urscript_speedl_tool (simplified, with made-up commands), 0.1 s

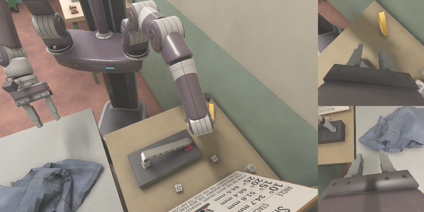R -360 496 290, 35 74 -57, -86 1 -51, 46. L 187 587 359, 24 81 54, 87 7 -49, 46. Base. Camera 701, 3 81 59, 100 -4 0

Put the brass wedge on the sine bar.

right: speedl(in_tool([0.000, 0.000, 0.000, 0.00, 0.00, 0.00]), a=5)
right: rq_move(131)
left: speedl(in_tool([0.118, 0.081, 0.145, 0.41, 0.29, -0.55]), a=5)
left: rq_move(131)
set_base([0.000, 0.000, 0.00])
